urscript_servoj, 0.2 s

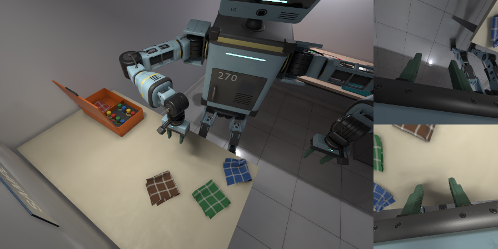R joints 90 46 -89 110 84 -89 73, 415 -212 204, -1 -2 -100, -17 -99 2, 50. L joints 120 75 -122 120 -88 83 32, 338 390 221, -7 2 -100, -18 -98 -1, 54. Torso joints 519. Base. Camera 868 -62 831, -65 -15 -74, -28 96 6
servoj([1.5695, 0.8062, -1.5580, 1.9161, 1.4659, -1.5452, 1.2815]) # right
rq_move(139) # right
servoj([2.0994, 1.3163, -2.1313, 2.0917, -1.5369, 1.4408, 0.5630]) # left
rq_move(129) # left
set_torso([0.519])
set_base([0.000, 0.000, 0.0000])

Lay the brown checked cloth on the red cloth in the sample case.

servoj([1.5681, 0.8129, -1.5576, 1.9175, 1.4653, -1.5417, 1.2764]) # right
servoj([2.0997, 1.3098, -2.1305, 2.0941, -1.5357, 1.4425, 0.5712]) # left
set_base([0.003, 0.023, 0.0573])
